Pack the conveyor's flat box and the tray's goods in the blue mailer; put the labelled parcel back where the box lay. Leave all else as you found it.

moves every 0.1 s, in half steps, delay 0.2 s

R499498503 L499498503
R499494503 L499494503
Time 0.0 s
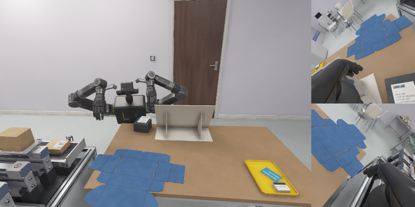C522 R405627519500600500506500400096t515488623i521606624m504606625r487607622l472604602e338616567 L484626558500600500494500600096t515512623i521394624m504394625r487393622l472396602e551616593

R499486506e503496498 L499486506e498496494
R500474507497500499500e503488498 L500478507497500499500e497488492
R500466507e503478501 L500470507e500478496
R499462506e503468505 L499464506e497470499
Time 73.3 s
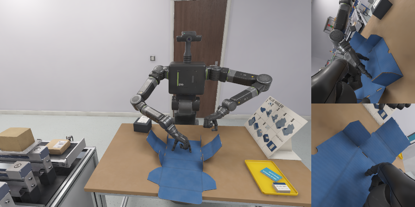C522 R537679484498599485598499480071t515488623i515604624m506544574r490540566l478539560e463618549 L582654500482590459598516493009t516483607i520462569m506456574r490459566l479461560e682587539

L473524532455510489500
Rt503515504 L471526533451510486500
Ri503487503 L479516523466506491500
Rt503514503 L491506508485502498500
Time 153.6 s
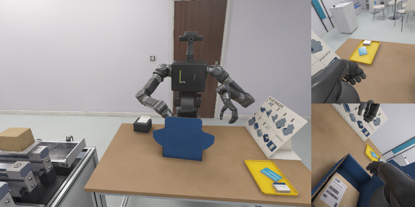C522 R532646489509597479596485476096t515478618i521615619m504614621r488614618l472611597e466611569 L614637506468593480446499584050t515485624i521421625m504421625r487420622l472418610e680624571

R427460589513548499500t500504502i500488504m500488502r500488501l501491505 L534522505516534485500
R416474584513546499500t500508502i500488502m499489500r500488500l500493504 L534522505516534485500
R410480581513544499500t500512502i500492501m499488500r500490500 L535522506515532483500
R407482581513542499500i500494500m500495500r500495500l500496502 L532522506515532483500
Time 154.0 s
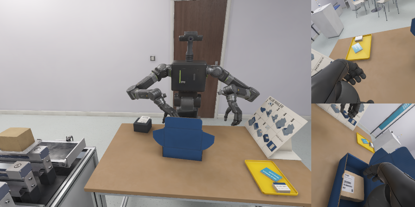C522 R517637509503599485581489442095t515488623i521599625m504598625r488597622l472599605e448607588 L622642508476597499468493595050t515485624i521421625m504421625r487420622l472418610e689614575

R406482579512542500500t500507500i500495500m500496500r500497500 L532522506516534485500
R405482577512542500500t500505500i500495500l500496502 L532522506516534485500
R403484578513542499500t500503500i500499500m500499500l500497501 L532524506515534483500
R406484576513542499500t500507500i500496500m500497500 L532524506515532483500
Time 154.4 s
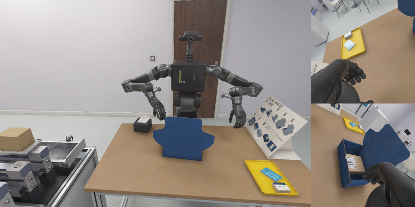C522 R499634525501600492561493421078t515499624i521592625m504592625r488591622l472595607e438601605 L629647509489598514489485598050t515485624i521421625m504421625r487420622l472418610e693607576

R436488552510530501500t500501500i500499500m500499500 L522516505511522491500
R473496522t500501500 L508506502505510497500
Rm500501500
R501500497l500499500
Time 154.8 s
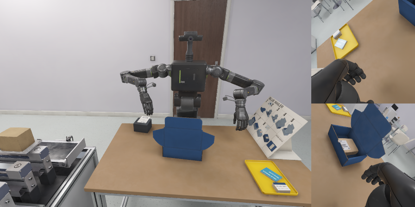C522 R482631539500600499539499408071t515503624i521590625m504590625r488591622l472592608e432585627 L635651511501597524507476597050t515485624i521421625m504421625r487420622l472418610e695602576

hold
Rl500499501 L500498500
hold
R501500497
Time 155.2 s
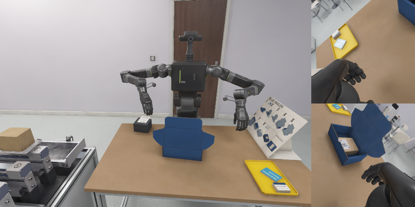C522 R482631539500600500539500408071t515504624i521590625m504590625r488591622l472591608e432585627 L635651511502597524507476597050t515485624i521421625m504421625r487420622l472418610e695602576

Rl500501500
hold
hold
Le503488498
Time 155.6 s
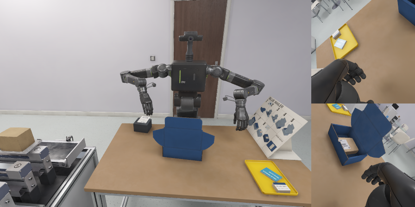C522 R483632538500600500539500408071t515504624i521590625m504590625r488591622l472592608e432586627 L635651511501597524507476597050t515485624i521421625m504421625r487420622l472418610e695602576

Le506470491
Le512452490
Le509452487
Le505462490
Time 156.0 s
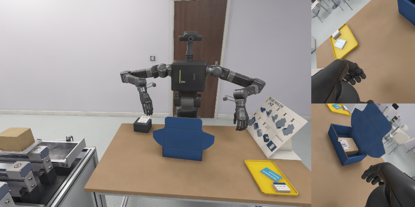C522 R483631538500600500539500408071t515504624i521590625m504590625r488591622l472591608e432585627 L635651511502597524507476597050t515485624i521421625m504421625r487420622l472418610e696596575

Le504466491
Le504466491
Le502472492
Le501480494
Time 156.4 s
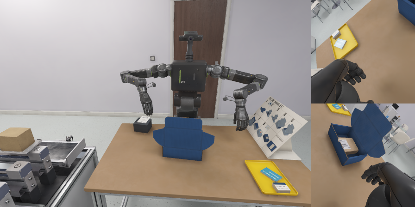C522 R483632538500600500539500408071t515504624i521590625m504590625r488591622l472591608e432585627 L635651511502597524507476597050t515485624i521421625m504421625r487420622l472418610e697588572

Le502480496
hold
Le498484494
hold
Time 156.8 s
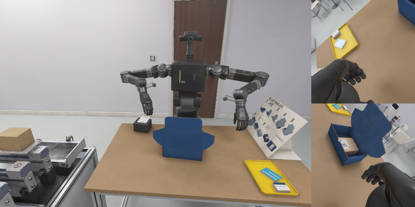C522 R483632538500600500539500408071t515504624i521590625m504590625r488591622l472591608e432586627 L635651511502597524507476597050t515485624i521421625m504421625r487420622l472418610e698585572

Le498484494
Le500480493
hold
Le500488496
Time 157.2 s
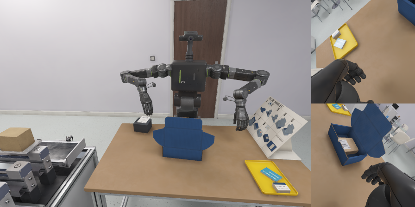C522 R483632538500600500539500408071t515504624i521590625m504590625r488591622l472591608e432586627 L635651511502597524507476597050t515485624i521421625m504421625r487420622l472418610e698581570

hold
Le498488494
Le500482493
L499498498
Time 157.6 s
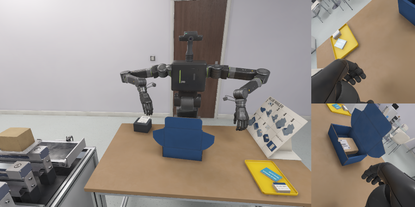C522 R483631538500600500539500408071t515504624i521590625m504590625r488591622l472591608e432585627 L635651511502597524507476597050t515485624i521421625m504421625r487420622l472418610e697578569

Le498488494
hold
Re498498501 Le497482492
Le499480491
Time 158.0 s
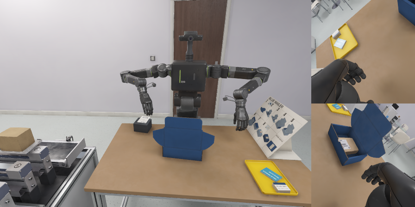C522 R482631538500600500539500408071t515504624i521590625m504590625r488591622l472591608e432585627 L635651511501597524507476597050t515485624i521421625m504421625r487420622l472418610e697575568

Re498498501 Le496478493
Le493480493
Re500502500 Le495478492
Le491474489
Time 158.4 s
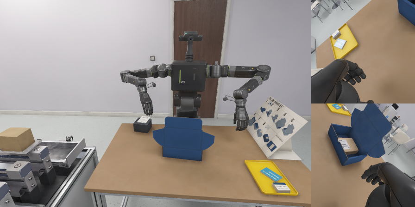C522 R483632538500600500539500408071t515504624i521590625m504590625r488591622l472591608e432585627 L635651511502597524507476597050t515485624i521421625m504421625r487420622l472418610e696571567

hold
hold
hold
hold
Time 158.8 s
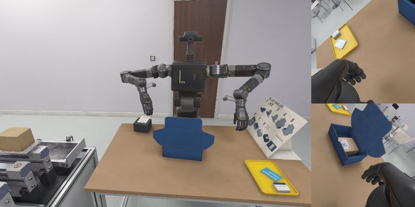C522 R483631538500600500539500408071t515504624i521590625m504590625r488591622l472591608e432585627 L635651511502597524507476597050t515485624i521421625m504421625r487420622l472418610e696568566

B501501497
B506505487
B513511470
B519517454
B524521442
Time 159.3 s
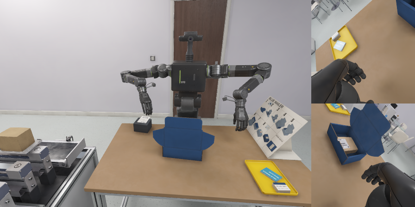C522 R480631540500600499535499406071t515504624i521590625m504590625r488591622l472591608e434585630 L631651506503597523511476597050t515485624i521421625m504421625r487420622l472418610e695568557

B528524436
B528524436
B527522439
B523519447
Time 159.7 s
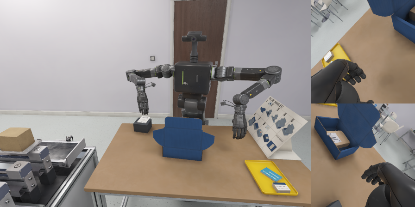C522 R476631542500600500519500402071t515504624i521590625m504590625r488591622l472591608e442585638 L619651484506597523527476593050t515485624i521421625m504421625r487420622l472418610e691568530

B516514461
B509508478
hold
hold
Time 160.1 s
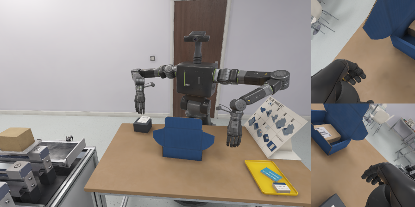C522 R471632545500600500505500400071t515504624i521590625m504590625r488591622l472591608e454585647 L604652467510597522540475588050t515485624i521421625m504421625r487420622l472418610e680567498

hold
hold
hold
hold
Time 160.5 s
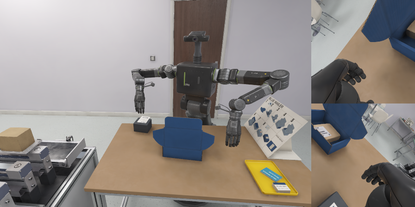C522 R471631547500600500505500400071t515504624i521590625m504590625r488591622l472591608e454585647 L604651468510597522540476588050t515485624i521421625m504421625r487420622l472418610e680568498

hold
hold
hold
L533502470494514502500t500506500i500495500m500495500r500495500l500495500
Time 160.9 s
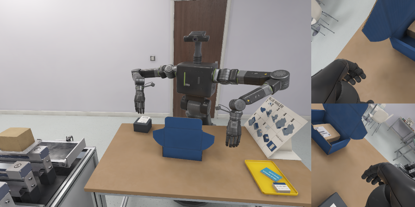C522 R471632546500600500505500400071t515504624i521590625m504590625r488591622l472591608e454585647 L604651467510597522540476588050t515485624i521421625m504421625r487420622l472418610e680568498

L567506441488530503500t500511500i500489500m500489500r500489500l500491499
L582508431486536504500t500511500i500489500m500489500r500489500l501491498
L582506431486536504500l500495498
Re498500501 L582506431486536504500e527518539
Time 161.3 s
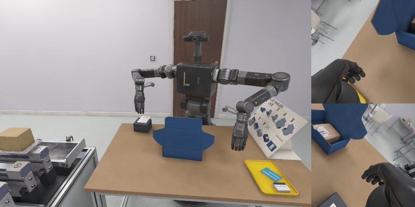C522 R471632546500600500505500400071t515504624i521590625m504590625r488591622l472591608e454585647 L616652457511598513556483581069t515495624i521411625m504411625r487410622l472409609e689575507

L580506432486536504500e518506524
L579506433485536502500l500499500e509502511
L577504434485536502500
L577506434486536504500
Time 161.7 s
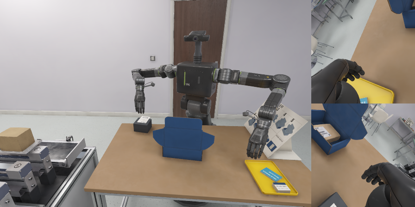C522 R471631546500600500505500400071t515504624i521590625m504590625r488591622l472591608e454585647 L632654444510599503574491567074t515497624i521409625m504409625r487408622l472407607e693578513

L572506438486534504500
L547502458489522502500
L515498483496510500500
hold
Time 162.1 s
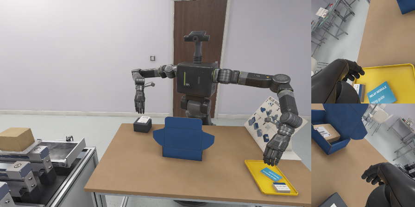C522 R471631546500600500505500400071t515504624i521590625m504590625r488591622l472591608e454585647 L648655429506599490588500547074t515498624i521409625m504409625r487408622l472406608e691577510

hold
hold
hold
L500532500
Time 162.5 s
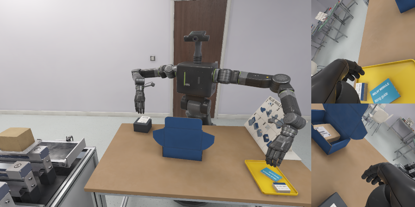C522 R471631546500600500505500400071t515504624i521590625m504590625r488591622l472591608e454585647 L649655429505599489589500545074t515498624i521409625m504409625r487408622l472407608e690576509

L502566499500498500500
L502570499
Re501500502 L500556500499498498500e483512480
L500544500e486518485
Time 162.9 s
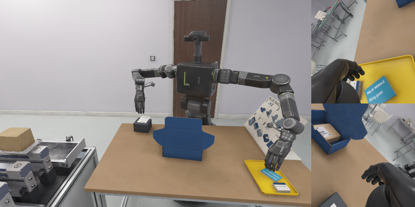C522 R471631546500600500505500400071t515504624i521590625m504590625r488591622l472591608e454585647 L649666429505599490589500546074t515498624i521409625m504409625r487408622l472407608e686576504

L501538502e487516487
L498532501498500501500e488518489
L498528501
L500518500
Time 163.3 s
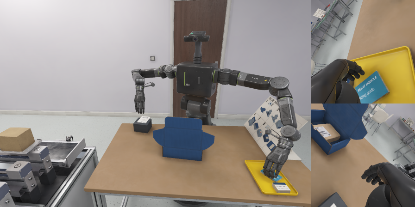C522 R471631546500600500505500400071t515504624i521590625m504590625r488591622l472591608e454585647 L649675428506599489589500546074t515498624i521409625m504409625r487408622l472407608e683580501

hold
L498502501
hold
Lt500495500i500503500m500503500r500503500l500507502
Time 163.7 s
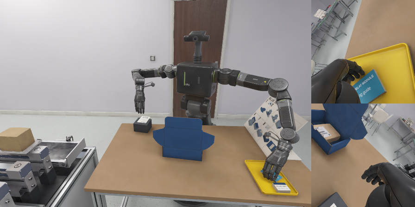C522 R471631546500600500505500400071t515504624i521590625m504590625r488591622l472591608e454585647 L649677428505599489589501546074t515498624i521409625m504409625r487408622l472407608e683581500

Lt500493500i500506500m500505500r500505500l500509502
Lt500493500m500505500r500505500
Lt500494500i500506500m500505500r500505500l500504500
Lt500494500i500506500m500505500r500505500l500503500
Lt500494500i500506500m500505500r500505500l500503500
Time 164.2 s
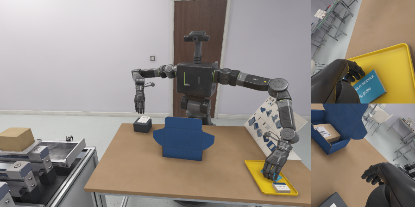C522 R471631546500600500505500400071t515504624i521590625m504590625r488591622l472591608e454585647 L649677428505599489589501546065t515493624i521412625m504413625r487413622l472415610e683581500

Li500506500m500505500r500505500l500504500
Lt500500501i500506500m501500500r500505500
Li500506500r500505500l500503500
Li500501500r500505500l500504500
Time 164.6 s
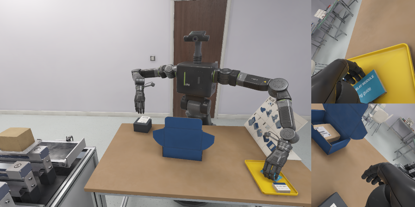C522 R471631546500600500505500400071t515504624i521590625m504590625r488591622l472591608e454585647 L649677428505599489589501546056t515489624i521417625m504418625r487420622l473420610e683581500

Lt500495500i500501501m500502500r500501500l500500499
Lt501490499i500503500m500503500l500499500
Lt501487499i500506500m500504500r500501500
Lm500504499
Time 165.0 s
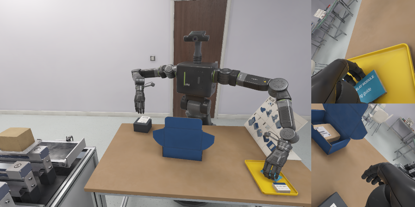C522 R471631546500600500505500400071t515504624i521590625m504590625r488591622l472591608e454585647 L649677428506599489589500546055t515488625i521418625m504418625r487423622l473423609e683581500

Lt500488499i500508500m500505499l500501500
hold
Lr500502500
L501498502
L501478502502500499500
L498450501
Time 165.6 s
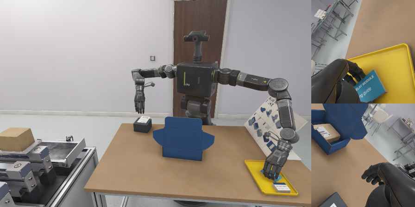C522 R471631546500600500505500400071t515504624i521590625m504590625r488591622l472591608e454585647 L649677428505599489589500546054t515487625i521419626m504418625r487424622l473422609e683581501

L495422503
L490410514500496500500
L466426540500488500500
L442446565502482499500
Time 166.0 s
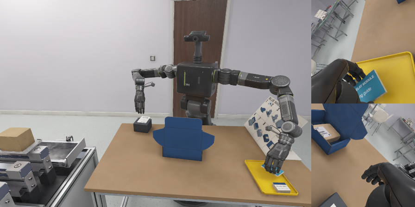C522 R471631546500600500505500400071t515504624i521590625m504590625r488591622l472591608e454585647 L648663430506599489588500547054t515487625i521419626m504419625r487424622l473422609e689577508

L430468576502478499500
L428484577500476500500
L427494575500478500500
L430494573500478500500
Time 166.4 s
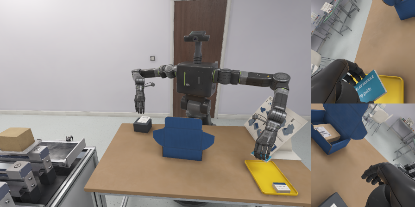C522 R471631546500600500505500400071t515504624i521590625m504590625r488591622l472591608e454585647 L637655443508599490581499559054t515487625i521419626m504419625r487424622l473422609e695576516

L428494577501478502500
L422494583501476502500
L416492587502474499500
L410490581500472500500
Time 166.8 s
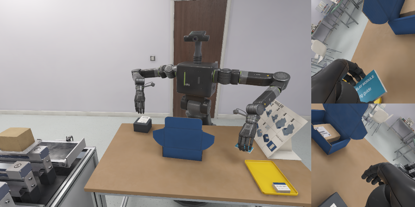C522 R471631546500600500505500400071t515504624i521590625m504590625r488591622l472591608e454585647 L619654463509599492569500573054t515487625i521419626m504419625r487424622l473422609e696576518

L404492573500470500500
L394492558501468502500
L386492541501466502500e356520371
L381492526502464499500
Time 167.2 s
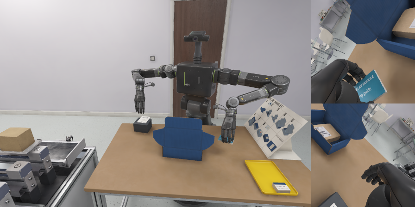C522 R471631546500600500505500400071t515504624i521590625m504590625r488591622l472591608e454585647 L598652479510599494551500586054t515487625i521419626m504419625r487424622l473422609e681579499

L379490515501466497500
L382494511502472499500e328514439
L386498506500478500500e343508462
L394504497500486500500e366510483
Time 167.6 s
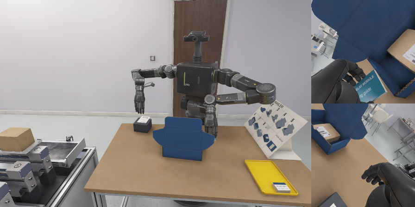C522 R471632546500600500505500400071t515504624i521590625m504590625r488591622l472591608e454585647 L572651484512599497528499596054t515487625i521419626m504419625r487424622l473422609e644583478

L403514493500492500500e392516495
L426528492e421520503
L448544493
L476556496
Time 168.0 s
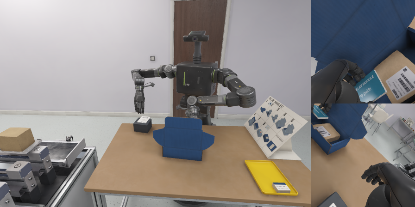C522 R470632546500600500505500400071t515504624i521590625m504590625r488591622l472591608e454585647 L551654483512599498521500598054t515487625i521419626m504419625r487424622l473422609e620586476

L496556498
L504544500
L504526500
L503510501
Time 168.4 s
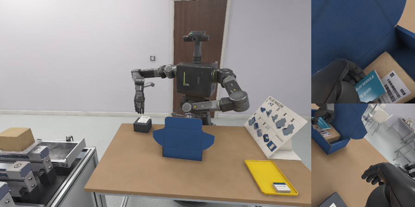C522 R471632546500600500505500400071t515504624i521590625m504590625r488591622l472591608e454585647 L547666482512599498521499598054t515487625i521419626m504419625r487424622l473422609e616593477

hold
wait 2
L502498499
hold
L502500499
